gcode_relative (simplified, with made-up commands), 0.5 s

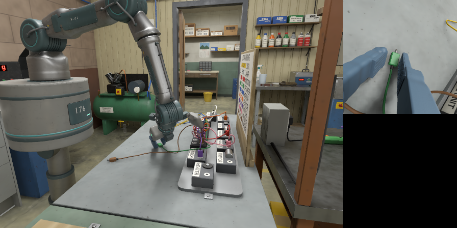R 496 75 886, -30 63 -71, 75 62 24, 25. Base. Camera 735 -749 1237, -22 94 -25, 97 22 -2

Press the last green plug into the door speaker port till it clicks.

G91 G1 X-0.1 Y3.1 Z-6.8
